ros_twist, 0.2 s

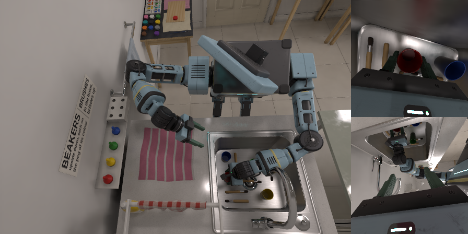R 430 -221 1145, 13 76 -64, -99 3 -17, 75. L 538 -65 802, 3 -26 -97, -99 -11 0, 55. Base. Camera 743 -216 1975, -44 -14 -89, -9 99 -11

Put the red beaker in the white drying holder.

right_twist: {linear: {x: 0.000, y: 0.000, z: 0.000}, angular: {x: 0.00, y: 0.00, z: 0.00}}
right_gripper: {position: 0.075}
left_twist: {linear: {x: -0.028, y: 0.017, z: 0.145}, angular: {x: -0.07, y: 0.02, z: 0.04}}
left_gripper: {position: 0.052}
cmd_vel: {linear: {x: 0.000, y: 0.000}, angular: {z: 0.00}}
